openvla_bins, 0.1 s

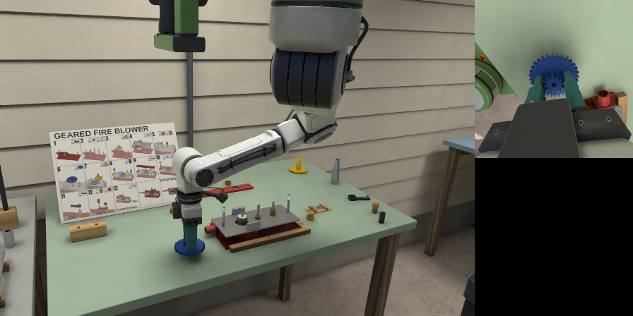R -130 226 1011, -4 94 33, -28 -33 90, 33. Base. Camera 609, 4 -94 -33

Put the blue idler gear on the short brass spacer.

133 111 126 128 129 129 58 128 128 128
